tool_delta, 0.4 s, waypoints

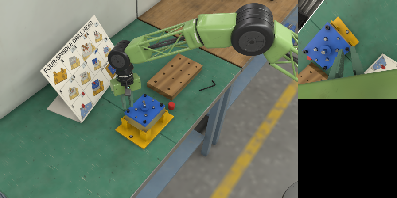R -84 1059 878, 4 97 -22, -91 -5 -42, 19. Base. Camera 1202, 0 75 66, 100 0 0

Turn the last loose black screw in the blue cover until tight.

R498500501510483436500 B500500500
